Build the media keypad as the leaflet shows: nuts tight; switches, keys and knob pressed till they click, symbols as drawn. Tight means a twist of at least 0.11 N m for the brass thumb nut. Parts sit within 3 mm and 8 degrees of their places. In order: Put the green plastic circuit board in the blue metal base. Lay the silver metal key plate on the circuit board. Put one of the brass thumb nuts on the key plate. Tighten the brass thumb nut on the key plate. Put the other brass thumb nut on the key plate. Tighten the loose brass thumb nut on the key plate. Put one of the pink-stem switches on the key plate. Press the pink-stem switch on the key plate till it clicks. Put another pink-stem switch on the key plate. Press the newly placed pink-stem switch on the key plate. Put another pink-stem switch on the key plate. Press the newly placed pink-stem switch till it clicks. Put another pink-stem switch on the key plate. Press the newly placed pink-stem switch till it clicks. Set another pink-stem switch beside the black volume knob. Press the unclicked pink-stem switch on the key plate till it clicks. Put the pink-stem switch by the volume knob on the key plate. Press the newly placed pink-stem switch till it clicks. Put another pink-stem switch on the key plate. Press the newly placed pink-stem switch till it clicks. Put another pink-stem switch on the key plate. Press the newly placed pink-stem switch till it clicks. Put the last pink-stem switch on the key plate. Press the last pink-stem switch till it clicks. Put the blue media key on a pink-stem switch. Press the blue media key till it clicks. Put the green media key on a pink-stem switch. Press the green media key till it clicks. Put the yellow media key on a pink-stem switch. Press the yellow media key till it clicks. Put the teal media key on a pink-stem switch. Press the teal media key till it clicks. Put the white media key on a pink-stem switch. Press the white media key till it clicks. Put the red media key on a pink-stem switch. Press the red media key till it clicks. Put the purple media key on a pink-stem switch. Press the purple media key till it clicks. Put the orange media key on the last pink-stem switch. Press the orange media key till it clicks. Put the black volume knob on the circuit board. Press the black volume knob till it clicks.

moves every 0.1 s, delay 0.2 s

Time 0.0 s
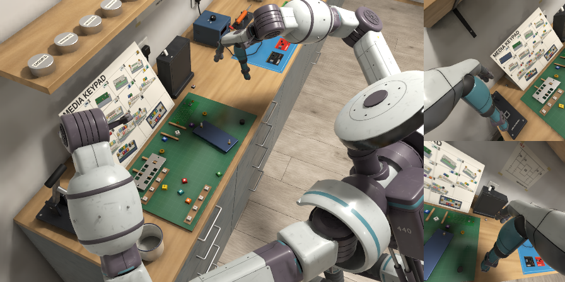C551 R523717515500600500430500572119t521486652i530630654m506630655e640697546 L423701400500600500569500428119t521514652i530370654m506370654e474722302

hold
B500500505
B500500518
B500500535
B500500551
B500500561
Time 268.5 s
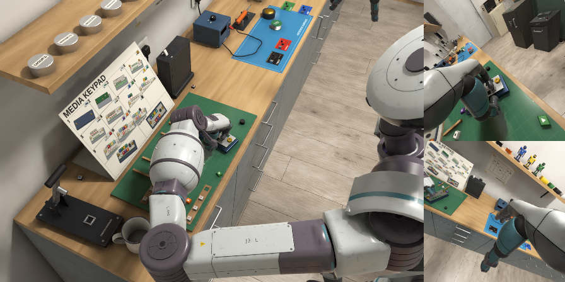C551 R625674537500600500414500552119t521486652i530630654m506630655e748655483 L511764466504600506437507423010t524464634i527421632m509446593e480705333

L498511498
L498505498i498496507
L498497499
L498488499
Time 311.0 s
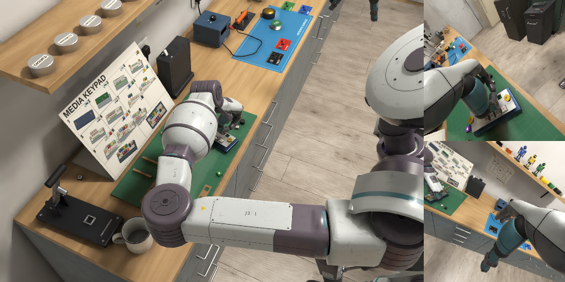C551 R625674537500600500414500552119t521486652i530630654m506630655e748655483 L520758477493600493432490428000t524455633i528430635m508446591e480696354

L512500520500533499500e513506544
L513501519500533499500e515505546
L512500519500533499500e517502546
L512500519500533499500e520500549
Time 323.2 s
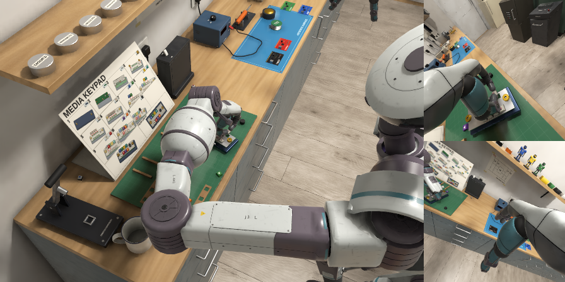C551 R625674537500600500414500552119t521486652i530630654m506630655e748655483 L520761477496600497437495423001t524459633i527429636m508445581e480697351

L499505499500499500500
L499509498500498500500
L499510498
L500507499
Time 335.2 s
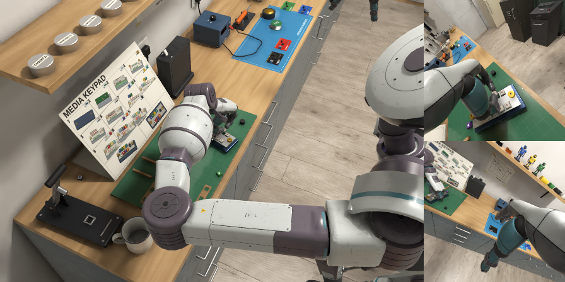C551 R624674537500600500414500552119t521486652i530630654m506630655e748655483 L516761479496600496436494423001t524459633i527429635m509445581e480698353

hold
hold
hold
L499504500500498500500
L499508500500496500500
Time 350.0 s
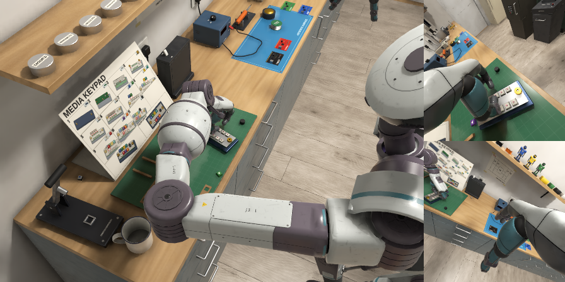C551 R625674537500600500414500552119t521486652i530630654m506630655e748655483 L513762483495600494438492422010t524464633i526420635m509446592e481697357

L502511503
L500511501
L500509500
L500503501
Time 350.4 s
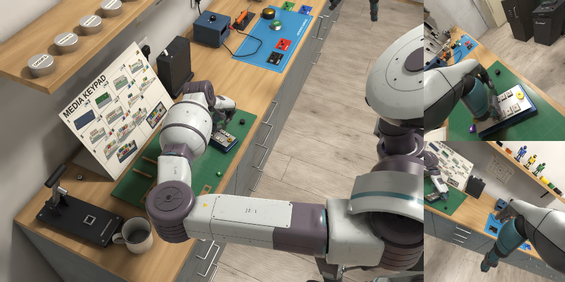C551 R625674536500600500414500551119t521486652i530630654m506630655e748655484 L515763485497600496437495423010t524463632i526420635m509446593e482700358

L500498502
L500493501t501500502e499493500
L500492500
L500494500
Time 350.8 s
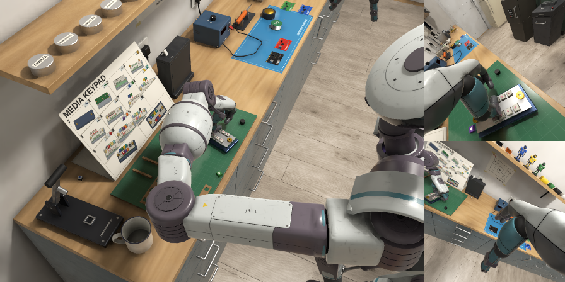C551 R625674537500600500414500552119t521486652i530630654m506630655e748655483 L515763486497600496437495423010t524464633i526420635m509446593e482700359

L501501500
L500505500
L500509500
L500512500
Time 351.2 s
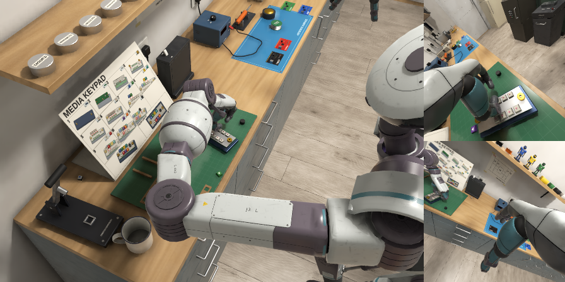C551 R625674537500600500414500552119t521486652i530630654m506630655e748655483 L515761486497600496437495423010t525464634i526420635m509446593e481698359

L500512500
L500515500t499500501
L500516501
Lt500500502
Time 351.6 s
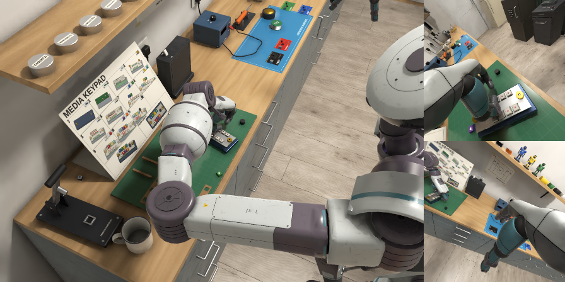C551 R625674536500600500414500551119t521486652i530630654m506630655e748654484 L515764485496600497437495423010t524463631i526420635m509446593e482700359

Lt500500503
L501514501t500501504
Lt500501505
hold
Lt500502506
L501510502t500502506
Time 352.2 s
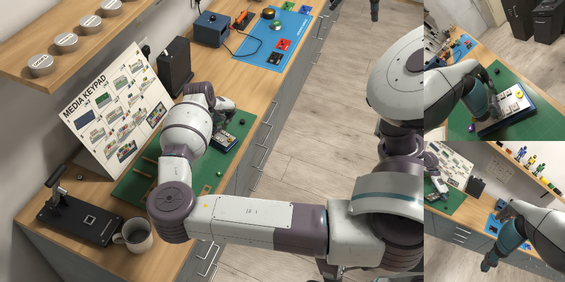C551 R625674536500600500414500551119t521486652i530630654m506630655e748654484 L515764485496600496437494423009t524462629i526420635m509446593e482700359

L501504502t500502507
L500496501t500502507e499496498
L500488501t500502506
L497483493
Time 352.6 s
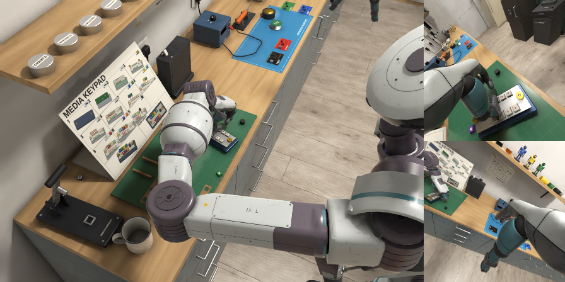C551 R625674536500600500414500552119t521486652i530630654m506630655e748655483 L515763485496600496437494423010t524463634i526420635m509446593e482700359

L493484480501498500500t500499498
L488490465500497500500t500498496e493493463
L484496455500497499500t500498496e494496454
L481499450500496499500e496498447
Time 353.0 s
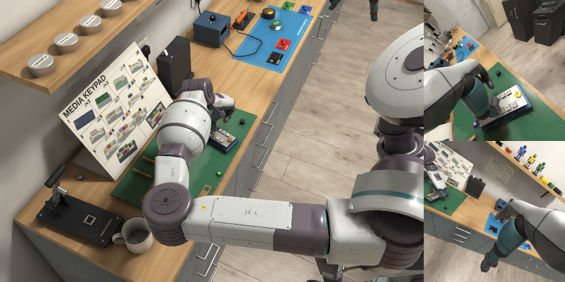C551 R625674537500600500414500552119t521486652i530630654m506630655e748655483 L513757480496600497438495422011t524464637i526420635m509446593e480696354

L481500448500496500500t500500499e498497445
L482500448499496500500e501497446
L482500449499496499500e504498447
L481500449499496499500e506497447
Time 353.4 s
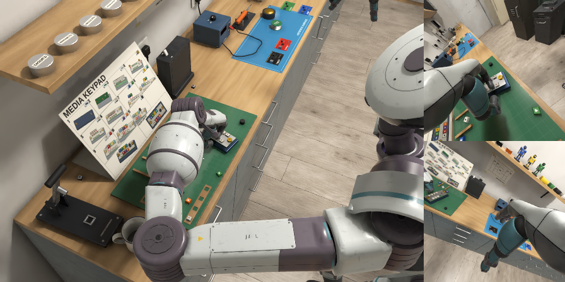C551 R624674537500600500414500551119t521486652i530630654m506630655e748655483 L505756458496600497443495418010t524463634i526420635m509446593e478695332

L481502448499497500500e509499447
L481501449499497500500e511497448
L481499449499496500500e514496450
L482500449499496499500e516497451
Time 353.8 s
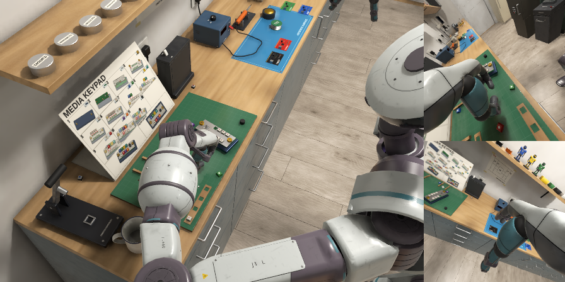C551 R625674537500600500414500551119t521486652i530630654m506630655e748655483 L497756436496600497447495415010t524463633i526420635m509446593e481694308

L482500449500496499500e519496451
L482501449499496500500e520496454
L481500449499496500500e522495455
L483506454499497500500e520497464
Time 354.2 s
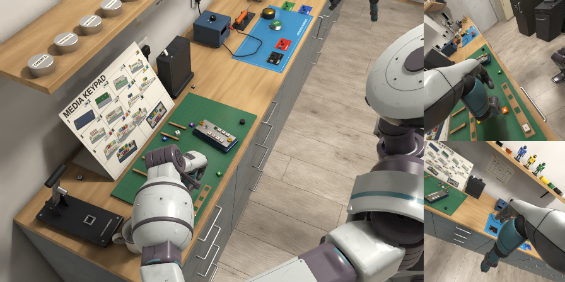C551 R625674537500600500414500551119t521486652i530630654m506630655e748655483 L490756414497600497453496412010t524463633i526420635m509446593e489693286

L487516464499497500500
L492522477
L496521490
L499514499
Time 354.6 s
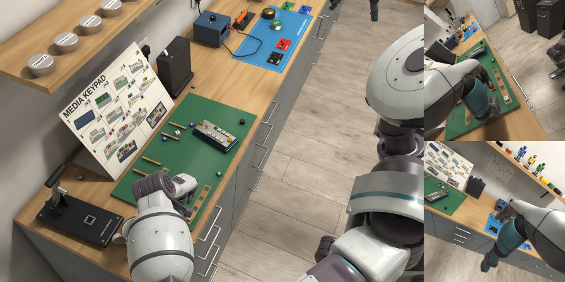C551 R625674536500600500414500552119t521486652i530630654m506630655e748655483 L483761396497600496457495410010t524463633i526420635m509446593e497692269

L500507501
hold
hold
hold
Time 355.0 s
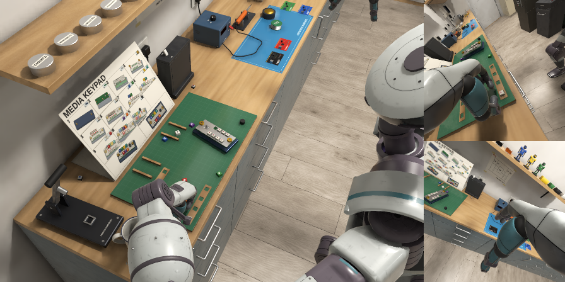C551 R624674537500600500414500552119t521486652i530630654m506630655e748655483 L482766395497600496457495410010t524463633i526420635m509446593e499694268

hold
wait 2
L505505498
L509510496500501500500
L509513495
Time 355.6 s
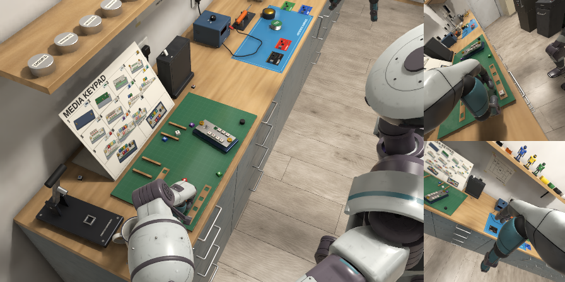C551 R625674537500600500414500552119t521486652i530630654m506630655e748655483 L482766395497600495457495410010t524463633i526420635m509446593e499694268

L506512497500501499500
L503508499
hold
hold
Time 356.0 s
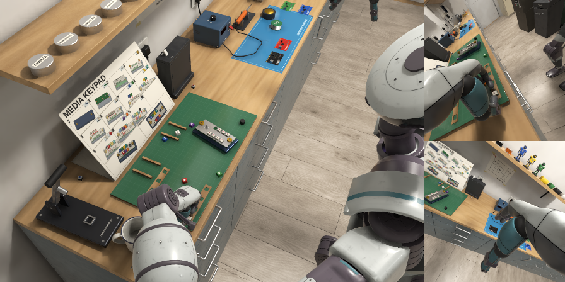C551 R625674537500600500414500551119t521486652i530630654m506630655e748655483 L486770393498600495456495410010t524463633i526420635m509446593e500696267

hold
Lt500499500i500501500
Lt500496500i500505500
hold
Lt500496500i500505501
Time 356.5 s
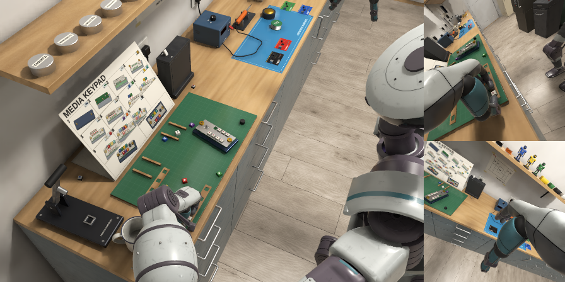C551 R625674537500600500414500552119t521486652i530630654m506630655e748655483 L486771393498600495456495410009t524463633i526420635m509446593e500696267

Li500505500
Lt500498500i501505500
Lt500497500i501506500
Lt500501500i500501500
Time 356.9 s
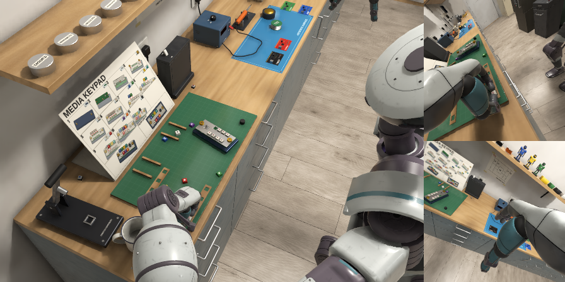C551 R625674537500600500414500552119t521486652i530630654m506630655e748655483 L486771393498600495456495410002t524458634i527427636m509446593e500696267

Lt500499498i500502498m500500499
Lt501497497i501503497m500501496
hold
L500496500i501504499m500500496
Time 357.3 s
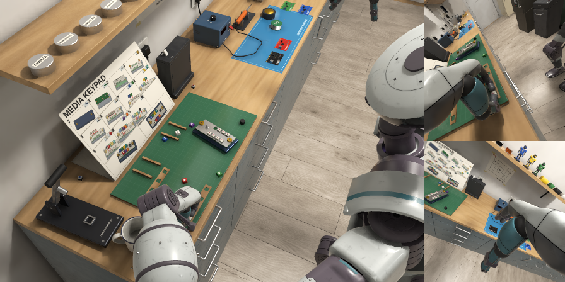C551 R625674537500600500414500552119t521486652i530630654m506630655e748655483 L486771393498600495456495410001t524459633i527428636m509446592e500696267

L500490500t500496499m500500496
L500480500m500500496e500490498
L500473501i500504498m500500496e499487499
L502470509500501500500m500500496
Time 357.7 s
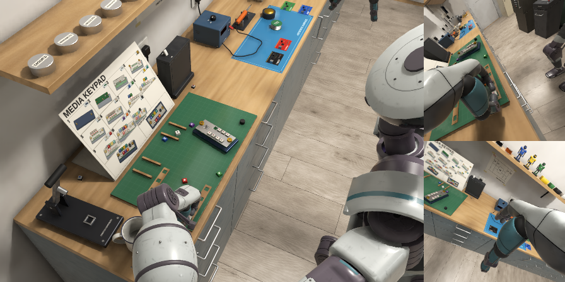C551 R625674537500600500414500552119t521486652i530630654m506630655e748655483 L486768393498600495456495410000t524458633i527428636m509446587e500695267

L505474519500502500500
L508484534500502500500m500499498
L510495546500503500500e477502539
L512500551500504500500e475501547
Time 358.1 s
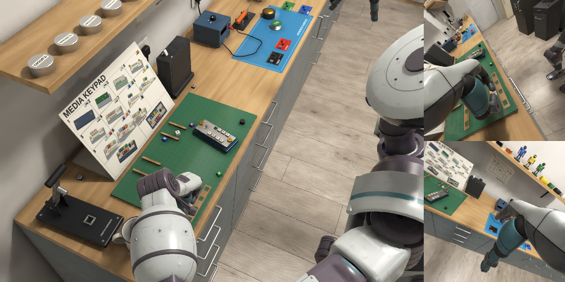C551 R625674536500600500414500552119t521486652i530630654m506630655e748654483 L487756399497600496454495411001t524458633i527429636m509446582e498691269

L512500552500504500500
L513499551500503500500
L513500550501503500500
L513500550501504501500e485501551
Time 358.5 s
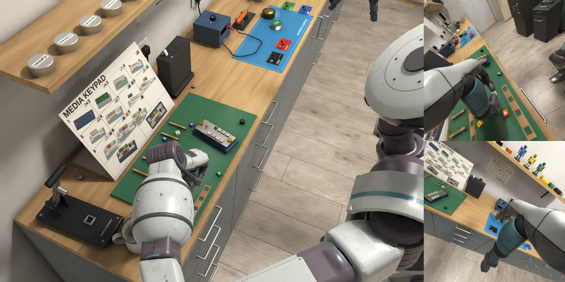C551 R624674537500600500414500552119t521486652i530630654m506630655e748655484 L492756421498600495449495414001t524458633i527429636m509445582e488692288

L513500551501504501500e487499551
L512500552501503500500e490502552
L512501551501503500500e493504552
L512500550501503501500e495502552
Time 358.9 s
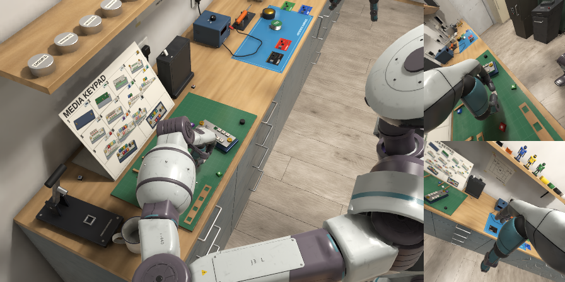C551 R625674537500600500414500552119t521486652i530630654m506630655e748655483 L498756443497600496445495417001t524458633i527429636m509445582e481693310

L513499550501504501500e498502552
L513500551501504500500e501504553
L512500551501503500500e503503552
L512504548500503501500e505504549
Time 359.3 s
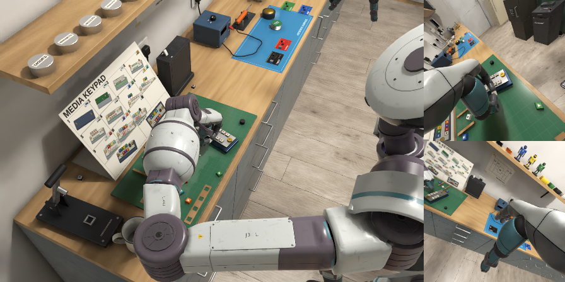C551 R625674537500600500414500552119t521486652i530630654m506630655e748655484 L503756465497600496440495420001t524458633i527429636m509445582e478695333

L510506542501503501500e506505543
L506510526e505506526
L502513510
L500508501
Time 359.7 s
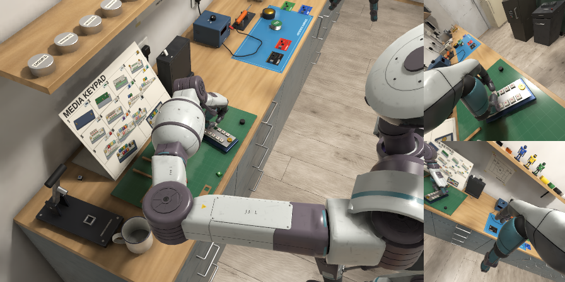C551 R625674537500600500414500552119t521486652i530630654m506630655e748654484 L508758484497600496437495423001t524458633i527429636m509445582e480696355

hold
hold
L500501500
hold
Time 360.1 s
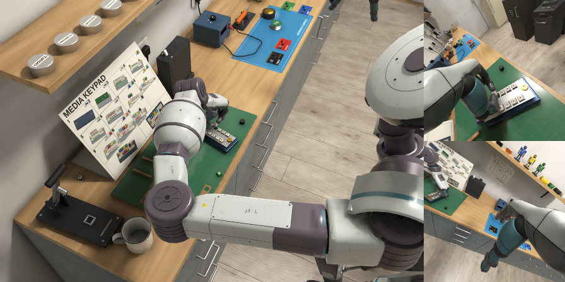C551 R624674536500600500414500551119t521486652i530630654m506630655e748655483 L508760485496600497437495422001t524458633i527429636m509445582e481698358

hold
hold
L500504499500499500500
L500508500500497500500
L500510500
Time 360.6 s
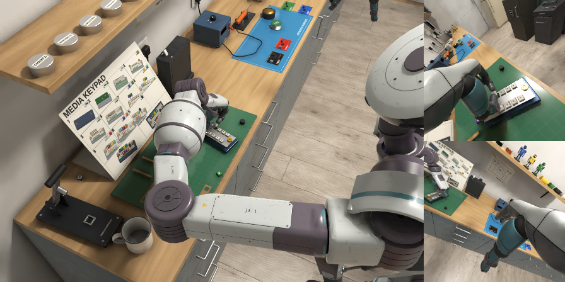C551 R625674537500600500414500552119t521486652i530630654m506630655e748655483 L508761485496600497437495422001t524458633i527429636m509445582e481698358

L499507500
L499504500
hold
hold
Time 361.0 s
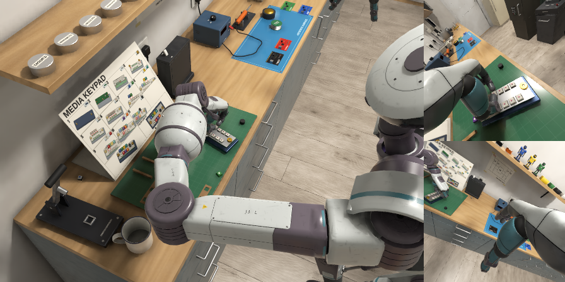C551 R625674537500600500414500552119t521486652i530630654m506630655e748655483 L508764485497600496439495421001t524458633i527429636m509445582e481700357

Lt501497499i501503498m500500499
Lt500499500i500501500m500500499
Lt500501500i500499500m500500501
Lm500500501
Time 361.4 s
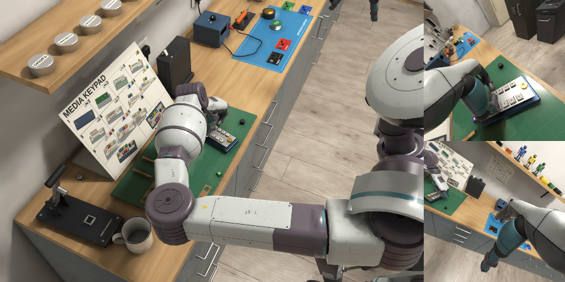C551 R625674537500600500414500552119t521486652i530630654m506630655e748655483 L508764485496600497439495421001t524458633i527429636m509445581e481700357

Lt500502500i500498500
Lt500502500i500498500
Lt500504500i499496500
Lt500507500i499493500m500500504
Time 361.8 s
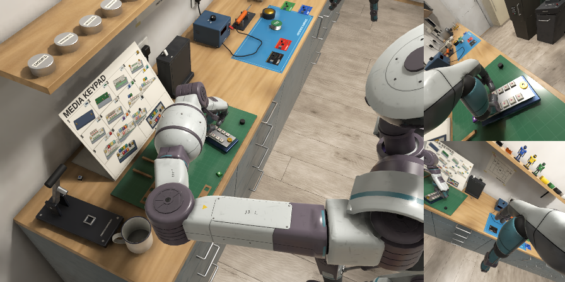C551 R625674537500600500414500552119t521486652i530630654m506630655e748655483 L508764485496600497439495421003t524459633i527427636m509445582e481700357

Lt500508500m500500507
Lm500500507
L500500500t500505501i500499499m500500506
L501495501m500500504
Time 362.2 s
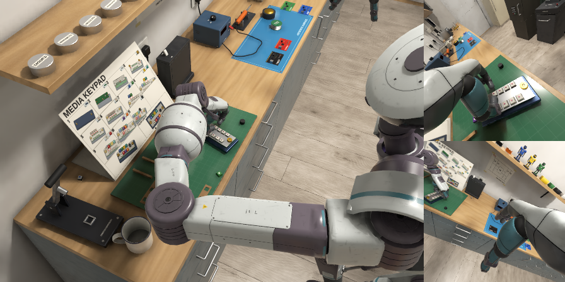C551 R625674537500600500414500552119t521486652i530630654m506630655e748655483 L508764486496600497439495421011t524465632i526420636m509446587e481700357

L503491503t501502500m500500503
L506496507500502500500t500498500
L508505509500503500500t500496500
L506511507t500496500e502503508
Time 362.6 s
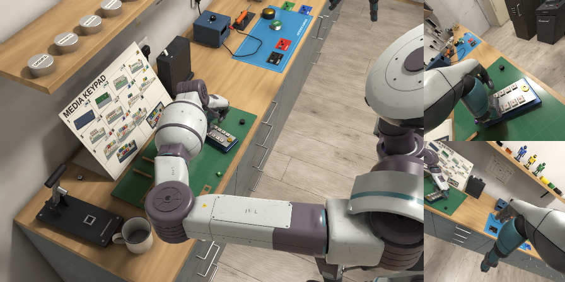C551 R624674537500600500414500551119t521486652i530630654m506630655e748655484 L509762486496600497439495421015t524468633i526420635m509446592e481699358

L502510502500501500500
L502505501t500495499
L502499502t500495500
L502493503
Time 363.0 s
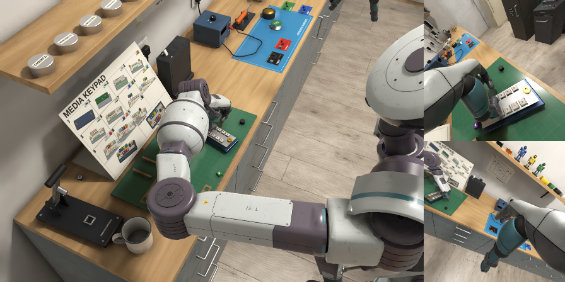C551 R624674536500600500414500551119t521486652i530630654m506630655e748655484 L511764488496600496437495423013t524466632i526420635m509446592e482700361

L502490502t501494499
L501491501
L501497500t500496499
L500504500t500501500
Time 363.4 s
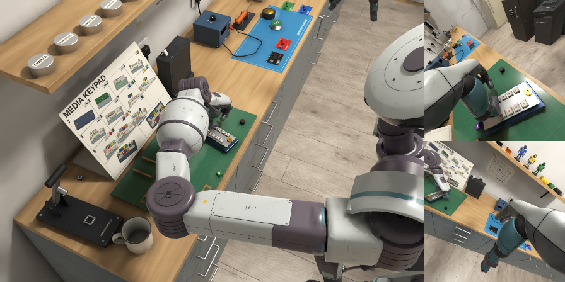C551 R624674537500600500414500552119t521486652i530630654m506630655e748655483 L511761489496600497436495423010t524463633i526420635m509446592e482699361

L499508500
L499511500
L500512500t500501500
L500513500
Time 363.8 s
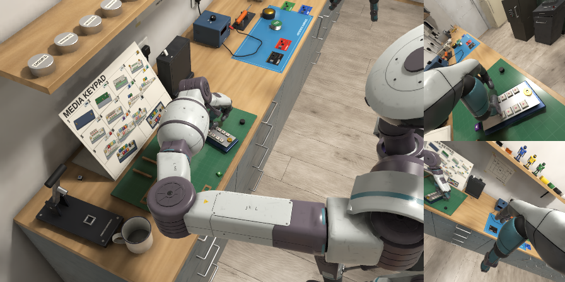C551 R625674537500600500414500552119t521486652i530630654m506630655e748655483 L511763489496600497436495423009t524462633i526420635m509446592e482700361

L500515500t500502503
L500515500
Lt500502505
Lt500503506
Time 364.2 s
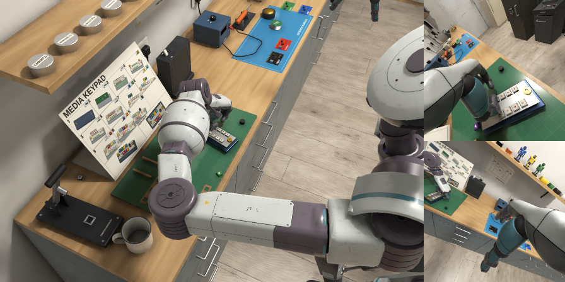C551 R625674536500600500414500551119t521486652i530630654m506630655e748655483 L511764488496600496437494423009t524462630i526420635m509446592e482701361

hold
Lt500503507
Lt500504507
Lt500503505
L500509501e500502498
L499501501
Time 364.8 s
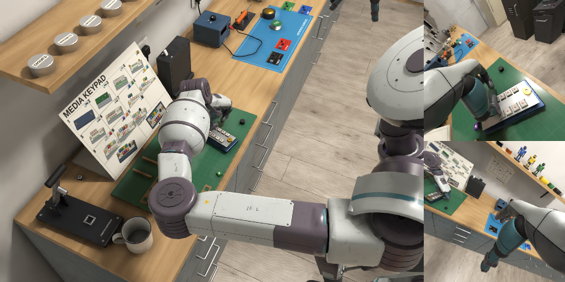C551 R625674536500600500414500552119t521486652i530630654m506630655e748655483 L511764488495600496437494423009t524462631i526420635m509446592e482700362

L499492500
L497483499501498499500t500503504
L488481496502490499500t500501500
L478486492502481499500t500499498e494487477
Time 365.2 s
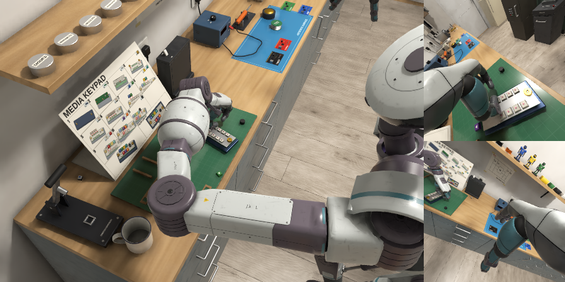C551 R625674537500600500414500552119t521486652i530630654m506630655e748655483 L511762489496600496436494423011t524464634i526420635m509446592e482699362

L469494489502473498500e493487469
L463498488503468498500e494489466
L461501487504466499500e495490466
L460500487504466500500
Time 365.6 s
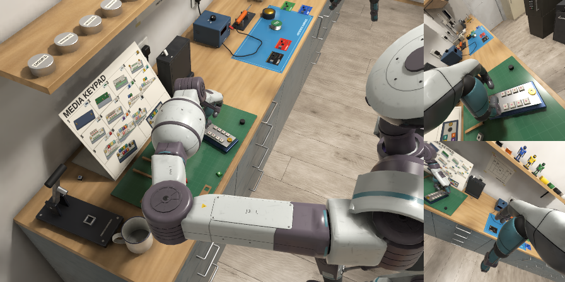C551 R625674537500600500414500552119t521486652i530630654m506630655e748655483 L503756486498600497458497409011t524464634i526420635m509446592e480693353

L461501487503466500500
L462500487503465501500
L462500487503465502500
L461501487503465503500e500505488
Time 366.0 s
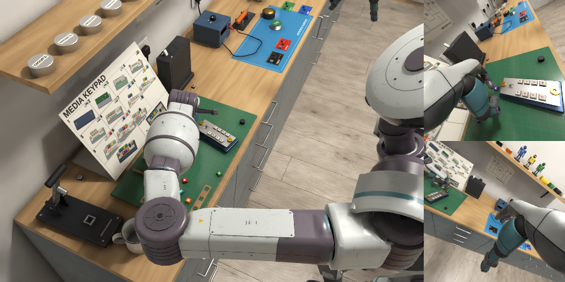C551 R625674537500600500414500552119t521486652i530630654m506630655e748655483 L486756480501600501508501400011t524464633i526420635m509446592e478690340

L462502488503466503500e500506495
L463503489503467503500e501508500
L468512490502471503500e502513505
L476520492501478503500e502515508
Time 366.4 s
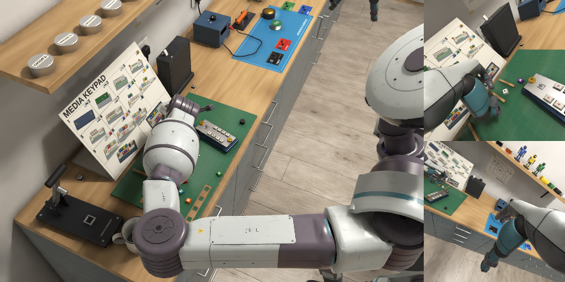C551 R625674537500600500414500552119t521486652i530630654m506630655e748655483 L469756475497600506556506418011t524464633i526420635m509446592e478692335

L487525496500488502500e502515507
L496519499
L500511500499499501500
hold
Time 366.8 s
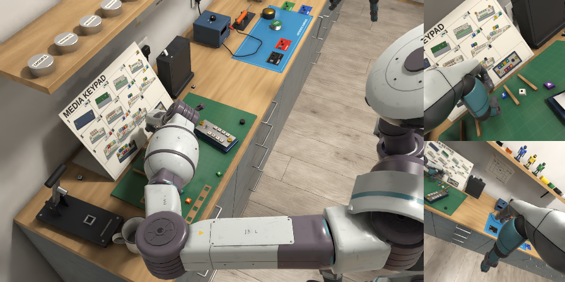C551 R625674537500600500414500551119t521486652i530630654m506630655e748655483 L458763472493600507579509440011t524464633i526420635m509446592e479698336

hold
hold
L500501500
hold
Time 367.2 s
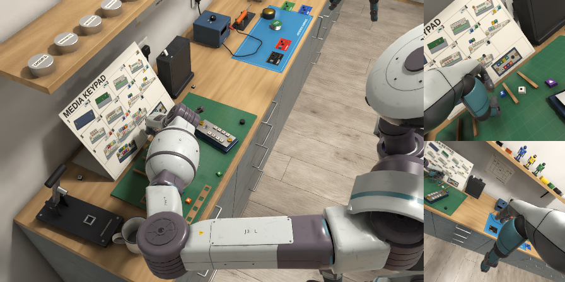C551 R625674537500600500414500552119t521486652i530630654m506630655e748654483 L458766472492600506580509441011t524464633i526420635m509446592e479699337

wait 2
L504505505
L507510510
L506513509
L503513505
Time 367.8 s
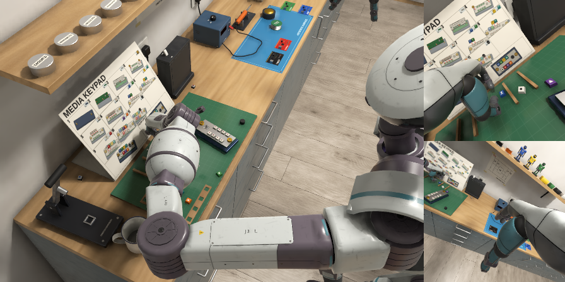C551 R625674537500600500414500551119t521486652i530630654m506630655e748654483 L459767472492600506580510441011t524464633i526420635m509446592e479700338

L502508502
hold
L500500500
L500501500500499500500
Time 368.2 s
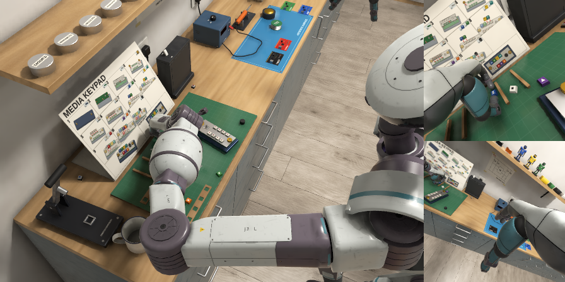C551 R625674537500600500414500552119t521486652i530630654m506630655e748654484 L461772475493600506580509441011t524464633i526420635m509446592e480703341

hold
hold
Lt500499500i500501500
Lt500496500i500505500
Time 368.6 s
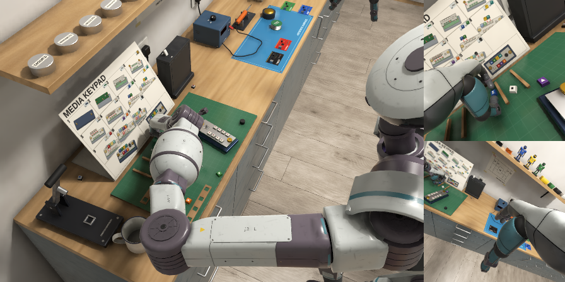C551 R625674537500600500414500552119t521486652i530630654m506630655e748654483 L461772475492600506580509441011t524464633i526420635m509446592e480703341

hold
Lt500496500i500505500
Lt500497500i500505500
Li500505500
Lt500497500i500505500
